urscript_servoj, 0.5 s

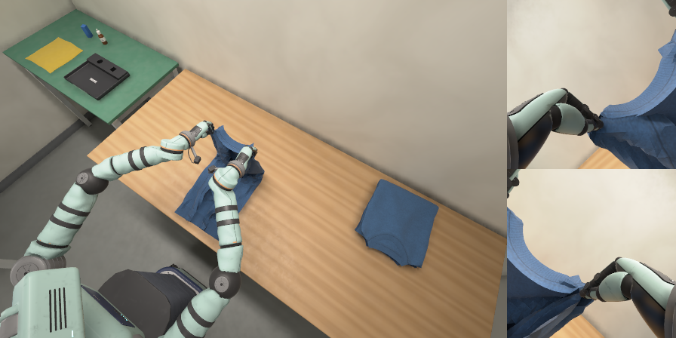R joints 111 37 -74 55 58 -59 76, 811 -92 284, 54 0 -84, 84 0 54, 0, tips 10 41 104, 18 37 104, 0 45 108. L joints 111 39 -74 56 59 -58 75, 812 100 283, 55 0 -84, -84 0 -55, 0, tips 11 -40 104, 18 -36 103, 8 -49 110. Torso joints 151. Base. Camera 458 -328 1048, 36 23 -90, 55 -84 1
servoj([1.9435, 0.6536, -1.2830, 0.9645, 1.0206, -1.0379, 1.3226]) # right
rq_move(255) # right
set_thumb([0.010, 0.041, 0.104]) # right
set_index([0.018, 0.037, 0.104]) # right
set_middle([0.000, 0.045, 0.108]) # right
servoj([1.9410, 0.6796, -1.2997, 0.9829, 1.0242, -1.0162, 1.3167]) # left
rq_move(255) # left
set_thumb([0.011, -0.040, 0.104]) # left
set_index([0.018, -0.036, 0.103]) # left
set_middle([0.008, -0.049, 0.110]) # left
set_torso([0.151])
set_base([0.000, 0.000, 0.0000])

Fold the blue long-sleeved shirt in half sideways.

servoj([1.8534, 0.5863, -1.3268, 0.8763, 0.9622, -0.9327, 1.3274]) # right
set_thumb([0.015, 0.058, 0.097]) # right
set_index([0.016, 0.027, 0.098]) # right
set_middle([0.005, 0.032, 0.101]) # right
servoj([1.8490, 0.6129, -1.3423, 0.8996, 0.9614, -0.9157, 1.3283]) # left
set_thumb([0.014, -0.056, 0.097]) # left
set_index([0.016, -0.028, 0.099]) # left
set_middle([0.004, -0.033, 0.101]) # left
set_torso([0.185])
set_base([0.000, 0.000, -0.0001])
